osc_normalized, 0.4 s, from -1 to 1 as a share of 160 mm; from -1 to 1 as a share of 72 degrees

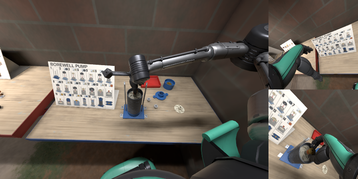R 431 -157 971, -1 -7 -100, 94 -34 2, 29, tips 15 25 124, 24 69 125, 6 69 125, -10 41 65, -21 39 59. L 426 247 1210, 0 0 -100, -100 0 0, 96, tips 15 12 123, 21 -106 124, 4 -106 125, -13 -107 122, -28 -104 102. Base. Head -20 40. Camera 129 -29 1309, 64 -26 -72, -34 -94 4

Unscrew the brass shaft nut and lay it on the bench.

[-0.001, -0.009, -0.012, -0.010, 0.006, -0.671, 0.41, 0.000, 0.000, 0.000, 0.000, 0.000, 0.000, 0.000, 0.000, 0.000, 0.000, -0.006, 0.005, 0.000, 0.000, 0.000, 0.000, 0.000, 0.000, 0.000, 0.000, 0.000, -1.00, 0.000, 0.000, 0.000, 0.000, 0.000, 0.000, 0.000, 0.000, 0.000, 0.000, 0.000, 0.000, 0.000, 0.000, 0.000, 0.000, 0.000, 0.000, 0.000, 0.000]
